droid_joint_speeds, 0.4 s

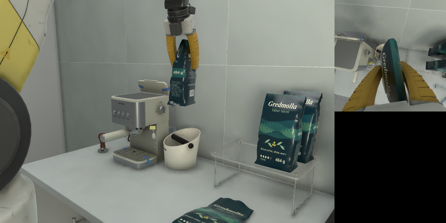R joints 23 34 96 -1 67 2, 722 -301 403, 35 -17 -92, -42 -91 1, 46. Torso joints 223. Camera -223 -204 438, 98 -3 -19, -4 -100 0

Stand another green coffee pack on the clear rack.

[0.23, 0.16, 0.19, -0.17, -0.06, 0.39, 0.62, 0.000]
